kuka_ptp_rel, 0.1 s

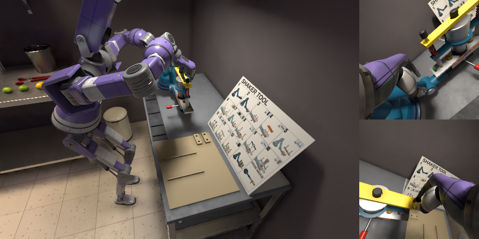R joints 133 20 -87 100 71 -90 81, 530 17 329, 0 0 -100, 100 -3 0, 5, tips 17 33 124, 16 61 124, 7 45 63, -10 43 56. L joints 131 91 -94 139 68 -75 56, 403 301 247, 0 0 -100, -100 -8 0, 22, tips 15 -21 124, 15 -72 126, 6 -43 74, -10 -40 66. Torso joints 433. Base. Camera 490 -841 796, 0 76 -65, 100 0 -1

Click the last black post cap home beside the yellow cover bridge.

R: PTP_REL {A1 0.21, A2 -0.02, A3 0.23, A4 -0.12, A5 0.23, A6 -0.21, A7 -0.17}
R: GRIP(0.0)
L: PTP_REL {A1 0.02, A2 0.07, A3 0.02, A4 0.09, A5 0.01, A6 -0.03, A7 0.01}
L: GRIP(22.1)
